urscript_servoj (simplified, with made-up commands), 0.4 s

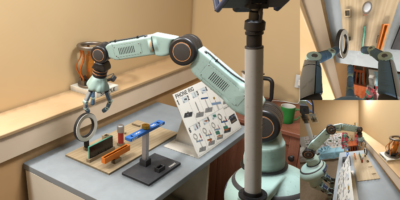R joints -14 42 57 -5 63 -133, 671 145 1086, 22 -1 -97, -83 53 -19, 61, tips 0 -38 147, 34 19 146, -33 20 147. Torso joints 307. Base. Camera -494 1313 1719, 56 -75 -34, -80 -60 1
servoj([-0.2378, 0.7378, 0.9892, -0.0932, 1.1071, -2.3194])
rq_move(145)
set_thumb([0.000, -0.038, 0.147])
set_index([0.034, 0.019, 0.146])
set_middle([-0.033, 0.020, 0.147])
set_torso([0.307])
set_base([0.000, 0.000, 0.0000])

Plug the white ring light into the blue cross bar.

servoj([-0.2383, 0.8607, 0.7852, -0.0969, 1.1595, -2.7879])
set_thumb([0.000, -0.038, 0.146])
set_index([0.034, 0.020, 0.147])
